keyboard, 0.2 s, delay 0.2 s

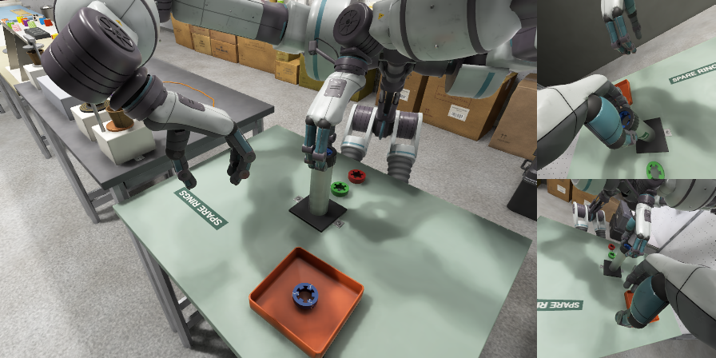R -109 328 440, 0 100 0, 95 0 31, 56, tips 22 19 153, 30 96 155, 6 96 155. L 107 372 566, 2 100 0, 48 -1 88, 49, tips 22 -22 153, 30 -91 154, 6 -92 154. Camera 544, -2 61 79, 100 3 0

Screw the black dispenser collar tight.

L> d1 w1 e18 x15
